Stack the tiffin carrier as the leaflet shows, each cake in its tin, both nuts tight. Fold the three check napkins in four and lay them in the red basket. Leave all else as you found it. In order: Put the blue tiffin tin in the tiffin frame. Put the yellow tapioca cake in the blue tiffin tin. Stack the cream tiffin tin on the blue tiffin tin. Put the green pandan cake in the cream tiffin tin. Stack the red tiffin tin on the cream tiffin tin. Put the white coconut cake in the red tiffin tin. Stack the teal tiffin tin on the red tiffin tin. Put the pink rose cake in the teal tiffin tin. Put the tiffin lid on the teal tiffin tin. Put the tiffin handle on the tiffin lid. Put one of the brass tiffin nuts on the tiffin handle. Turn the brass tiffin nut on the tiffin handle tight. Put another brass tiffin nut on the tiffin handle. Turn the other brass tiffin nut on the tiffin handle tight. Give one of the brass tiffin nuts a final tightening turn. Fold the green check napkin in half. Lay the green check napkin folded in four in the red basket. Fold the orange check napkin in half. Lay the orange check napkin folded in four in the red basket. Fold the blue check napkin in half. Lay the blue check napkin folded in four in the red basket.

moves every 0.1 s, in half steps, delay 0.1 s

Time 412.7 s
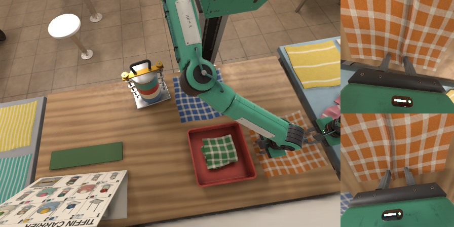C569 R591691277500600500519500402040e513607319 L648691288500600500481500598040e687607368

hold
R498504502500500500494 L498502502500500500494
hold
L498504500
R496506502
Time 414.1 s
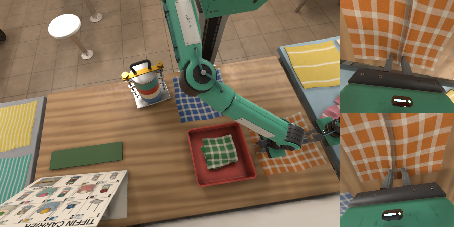C569 R591691277500600500519500402024e513607319 L648691288500600500481500598024e687607368

hold
R496506502
hold
R496504502500500500495 L498502502500500500495
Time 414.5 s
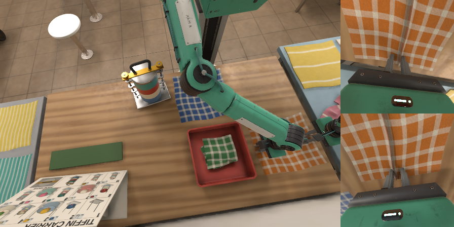C569 R591691277500600500519500402019e513607319 L648691288501600500481500598019e687607368

hold
L500504502
hold
R496506502500500500495 L498504502500500500495
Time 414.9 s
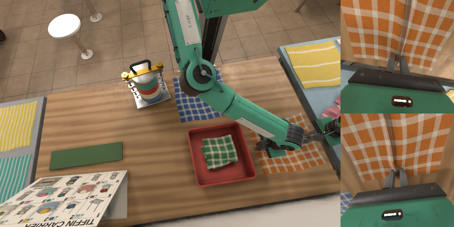C569 R591691277500600500519500402014e513607319 L648691288500600500481500598014e687607368

hold
hold
hold
R496504500500500500497 L500504502500500500497
hold
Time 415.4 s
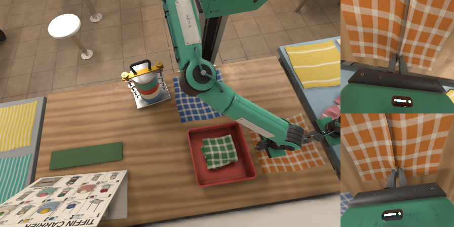C569 R591691277500600500519500402003e513607319 L648691288500600500481500598004e687607368

R496506500500500500504 L500504502500500500503
hold
R496504502500500502495 L500502502500500500495
L500504502
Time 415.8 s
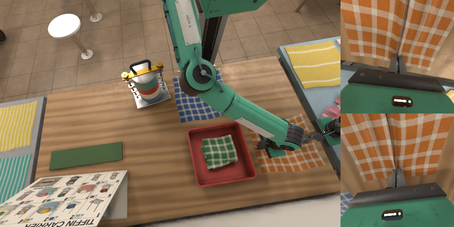C569 R591691277500600500519500402002e513607319 L648691288500600500481500598002e687607368

R496506502500500500500
hold
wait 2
R496498502 L498498502
R496492502 L498490502
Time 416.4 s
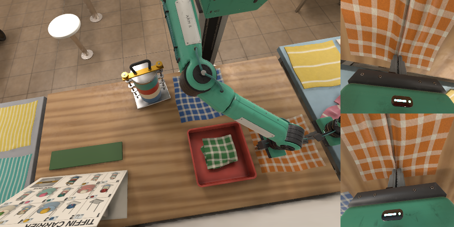C569 R591691277500600500519500402002e513607319 L648691288500600500481500598002e687607368

R498476500 L498476502
R498460502 L498460502
R498452504 L498452502
R496454502 L498452502
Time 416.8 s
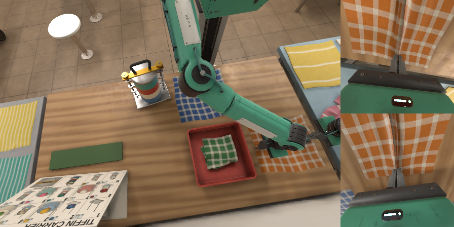C569 R591686277500600500519500402002e511603318 L648686288500600500481500598002e689605369

R498454500 L498454502
R498456502 L498456502
R498454502 L498452500
R498454502 L498452502
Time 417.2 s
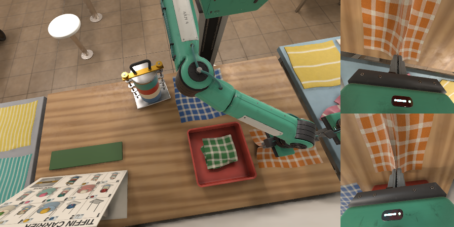C569 R591676277500600500519500402002e509598316 L648676288500600500481500598002e691601369

R498454504 L498454504
R496452506 L498454506
R496454510 L496454510e508478502
R496456514 L494456514e508478502
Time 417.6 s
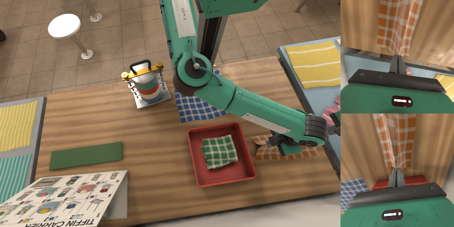C569 R590667278500600500519500402002e506593315 L648667288500600500482500598002e693597370

R496458520 L494456518
R494460522 L494460524
R492466528 L492466530
R492476536 L492476534
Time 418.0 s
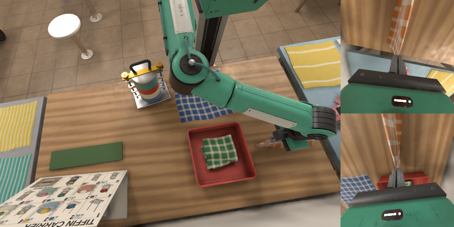C569 R590659281500600500519500402002e503589313 L647659292500600500482500598002e696594373

R493494540 L493494538
R493510540 L493510540
R493520540 L493520542
R493520540 L491520540
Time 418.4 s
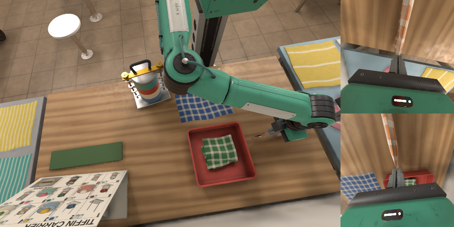C569 R589658289500600500519500402002e500590313 L646659300500600500481500598002e699594378

R491520542 L491518542
R491518542 L491516542498500500500
R491516542496500498500 L491516542494500500500
R493516542492500498500 L491516542492500498500
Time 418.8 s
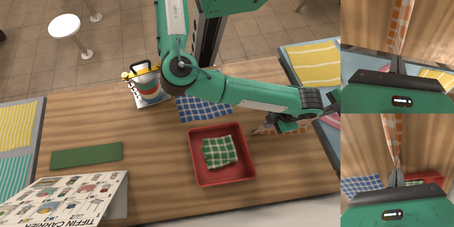C569 R587663297500600499519499402002e497592314 L645663308500600499481501598002e702596383

R493518542486500498500 L493518542488500496500e516500530
R493522540484500496500 L493522540484500496500
R493524538484500496500 L493526538484500498500
R492528534484500496500 L492528534484500498500
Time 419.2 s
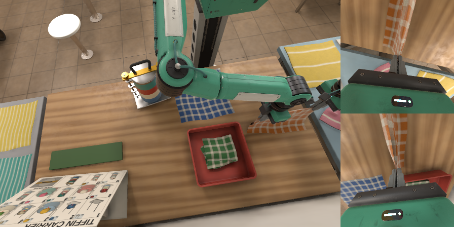C569 R586667306502599489519489402002e494594314 L644667316503599489481511598002e705596390

R492530534482500496500 L492528534482500496500
R492530534480500496500 L492528534480500496500
R492528534480500496500 L492528534480500496500
R494528534482500496500 L492530532482502496500
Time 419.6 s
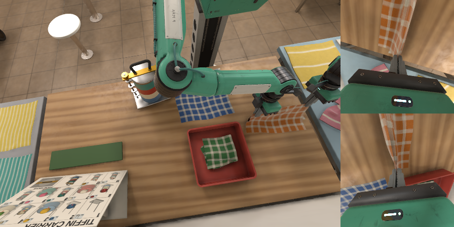C569 R585674312504597476518476405002e494597314 L642674323505597476482524595002e708599398

R492530534482500496500 L492530532482502496500
R494530532482500496500 L492528532482500496500
R492530532484498498500 L492528534484500498500
R492530532486500498500 L492528534486500498500
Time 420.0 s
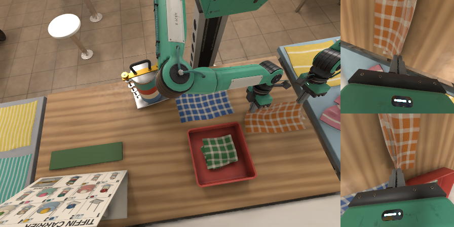C569 R584681320507593463518463409002e496602316 L641681330507593463483538591002e709602404

R492526530490500498500 L494528530490500498500
R494524526494500498500 L494522526494500498500
R496516518 L496516520
R496510512 L496510512
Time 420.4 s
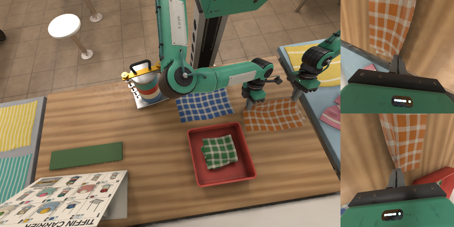C569 R583686324508591459517458411002e497606317 L641686335508591458483542589002e709604407

L498504506
R498500504
hold
hold
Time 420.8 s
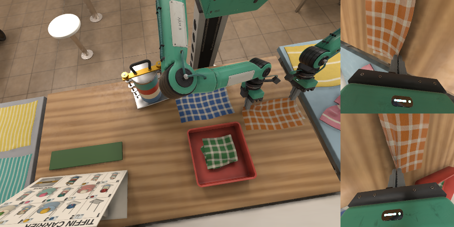C569 R583687325508591459517458411002e497607317 L641687336508591458483542589002e709605407

hold
R496498504498500500514 L498496504500500500515
R496496506498500500534 L496496506500500500534
R496494512500500500500 L496494512
R496492516 L496490518
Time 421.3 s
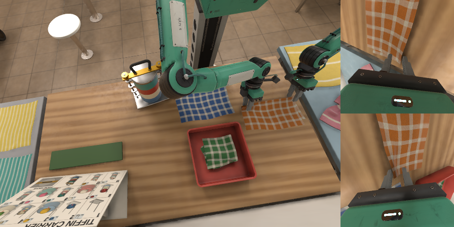C569 R583686326508591458517458411036e497607317 L640687337508591458483542589036e709605408

R496486520 L496486520
R496482520 L494482518
R496478516 L494478516
R496478514 L496476514
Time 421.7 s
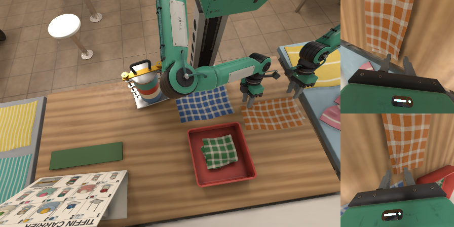C569 R582683330508591458517458411036e498606317 L640683341508591458483542589036e710603410

R496476512 L496476512
R496476512 L496476512
R496474512 L496474512
R496474512 L496474512
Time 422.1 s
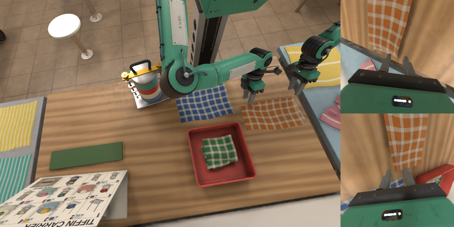C569 R582678332508591458518458411036e498604317 L639679343508591458483542589036e711601412

R496478510 L496476510e504486500
R496482510 L496480510
R496486508 L498486508
R498490504 L498490506
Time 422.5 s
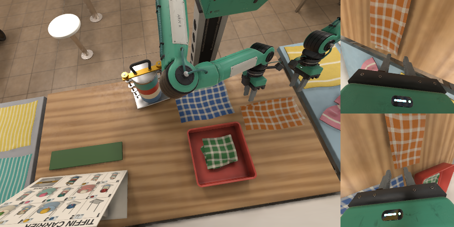C569 R582675334508591458518458411036e498603316 L639675345508591458483542589036e712599413

hold
R498498502
R498498502
hold
R498498500500500500503 L496498500500500500504
R502498490500504500500 L490500496500496500500
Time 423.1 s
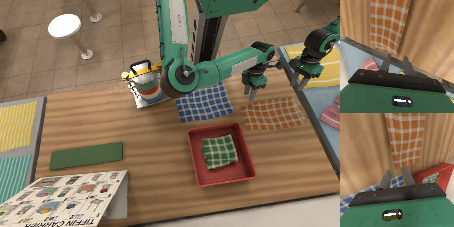C569 R582674334508591458518458411036e498603316 L639674345508591458483542589036e712598413

R506498476502508500504 L482500492500492502503
R510500468506518498500e502498500 L478500490500482506500
R510500464510528498503 L480500490500474508503
R508500470512534498500 L480500492500470510500
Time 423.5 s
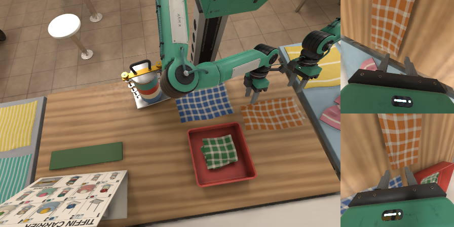C569 R584674328503592461506461408046e499602316 L636675343509591460471541586046e710602408

R506498476512536498503 L484500492502468512500
R504498480512536498500 L486502494502468512500
R504500480512536498500 L486502494502468512505
R504500480512536498500 L486500496500468512500
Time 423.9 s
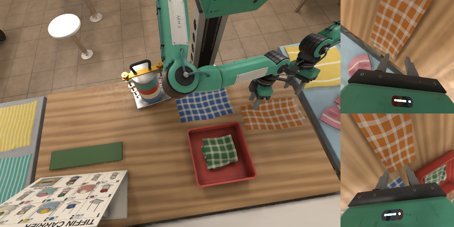C569 R585675323496595470482470406049e499606317 L633676341510592463449537578051e708606404

R506500482510536498505 L486500494500468512500
R508500484510536498500 L484502496502468510500
R508500484512538498500 L486502494502468510504
R510500484512538498500 L486500494502468512500
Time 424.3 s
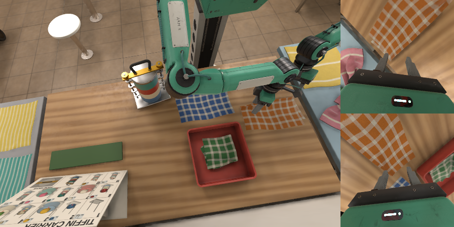C569 R587675319491597479460477411054e501609318 L630676340511593466432532566055e705610401

R510500484512536498505 L486500496500468512500
R512500486512536498500 L486500496500470512500e490510486
R514500488512536498500 L484502496502470512505
R516500488512536498500 L486500494502468512500
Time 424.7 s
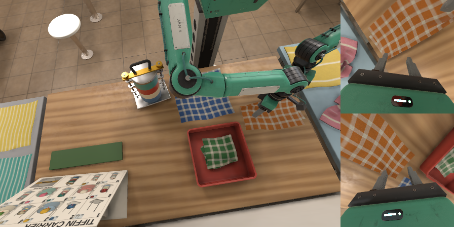C569 R589675316488599491437485423059e504612320 L628676339510595469416524549060e704612399

R516500488510536498500 L486502494502468512500
R516502490510536498500 L486502494502468510500
R518502492512536498500 L484500494500468510500
R520502494512536498500 L484502496500468512500
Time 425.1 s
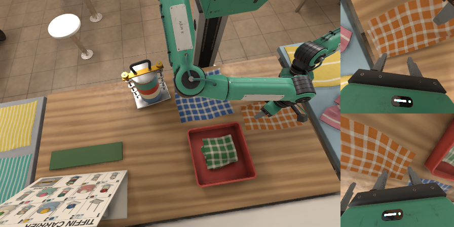C569 R594676313489599504418493444059e508614321 L625677337509596473404516525060e701616397

R520502494512536498500 L484502496500468512500
R524502496512536498500 L484502494502468512500
R526504496512536498500 L484502492502468512500
R534506496512536498500 L482502492502468512500
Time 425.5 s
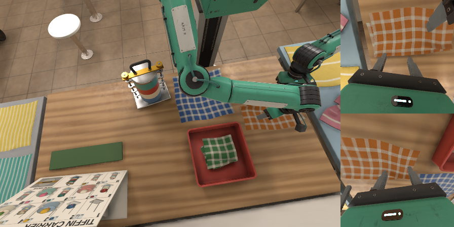C569 R598677312492599514407497464059e513617324 L622678336506597476400508505060e699620396

R542506495510534498500 L476502488500470510500
R556510495506524500500 L466506482500478508500e474522472
R564512495504514500500 L456510475500486504500e466524462
R554510497 L460508477500494502500
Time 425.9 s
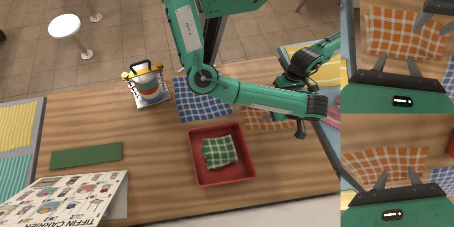C569 R609679310496597522401499484059e525617327 L617679333504597477401501486060e694625392

R532506498 L472504486
R514502500 L486500496
L494498500
hold
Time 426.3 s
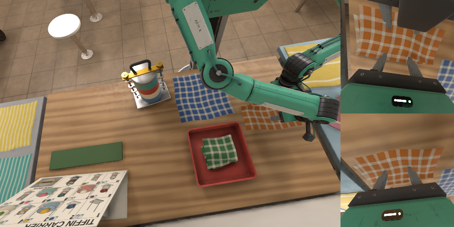C569 R615680310496597523401500485059e530616329 L612680330504597478401500485060e691627389

hold
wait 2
R498502502 L498504502
R498508502 L496510502
R498516500 L496518504
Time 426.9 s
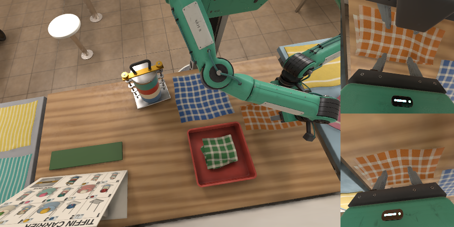C569 R615681310496597523401500485059e530617329 L612681330504597477401500485060e690627389

R496524500 L496524506
R496528500 L496528508
R496524500498498498500 L494526508
R496516500 L496518504
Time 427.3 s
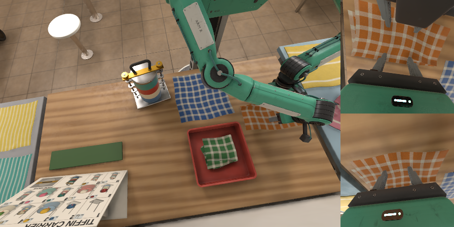C569 R615686309496597523401500485059e531619331 L611687331504597478401500485060e690629390

R496508500 L496510502
hold
R498500502
hold
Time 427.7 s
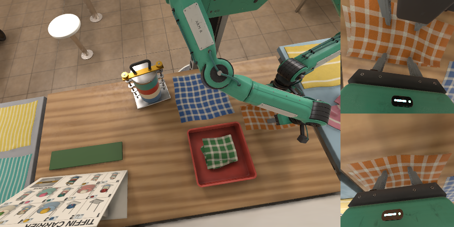C569 R615688309497598522401500484059e531619331 L611689331504597478401500485060e689630391

hold
L498498502
R498500502 L498500502
R498504502 L498504500
R498506504 L498504500
R496506504 L498504500
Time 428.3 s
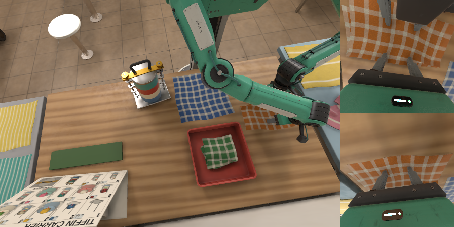C569 R615689309497598522401500484059e531620331 L611690331504597477401500485060e689630391

R496506504 L498504500
R498506504 L498504500
R498506504 L500504500
L500506500
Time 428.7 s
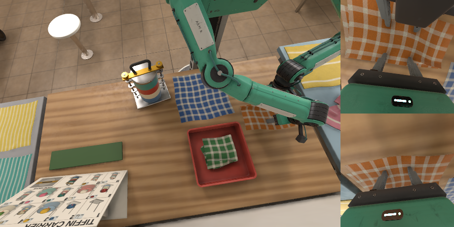C569 R615690309497598521401500484059e532620332 L611690330504597477401500485060e689631391

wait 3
L500504500
hold
hold
R498506502502502500495 L500504500500500500494
hold
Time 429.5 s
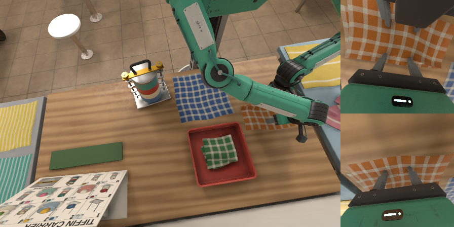C569 R615690309497598521401500484059e532620332 L611690330504597478401500485060e689631391

R498504502500500500500
hold
R496506502500500500495 L498504500500500500495
hold
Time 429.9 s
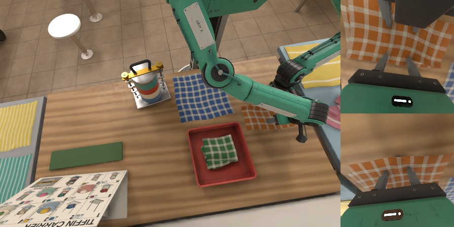C569 R615690309497598522401500484050e532620332 L611690330504597478401500485049e689631391

hold
R496504502
R496504502500500500494 L500504502500500500495
hold
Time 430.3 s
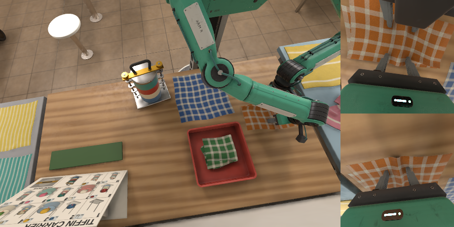C569 R615690309497598522401500485044e532620332 L611690330504597478401500485044e689631391

R498506502
hold
R496506502500500500496 L498506500500500500495
hold
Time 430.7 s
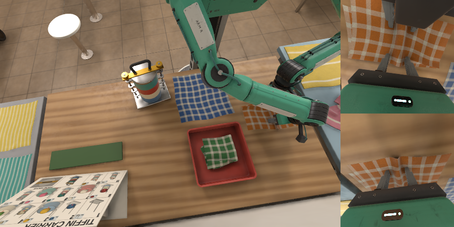C569 R615690309497598521401500484040e532620332 L611690330504597477401500485039e689631391

hold
L498504502
R498504502502500500494 L498504502500500500495
hold
R498506504
